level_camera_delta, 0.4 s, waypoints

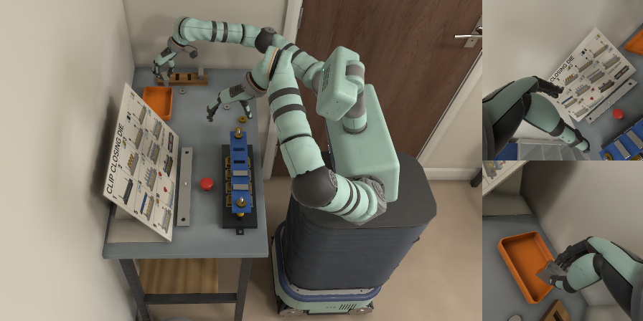R -226 1072 1221, 0 100 0, -94 0 -35, 15, tips 13 25 104, 21 52 105, 6 53 105. L 13 803 771, 0 100 0, 100 0 4, 81, tips 13 10 103, 18 -89 104, 3 -90 105. Base. Camera 1195, 4 79 61, 100 -5 0

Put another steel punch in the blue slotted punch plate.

R539476409499466500486t502520493i498489496m499492496 L500500500500500500500 B500500500
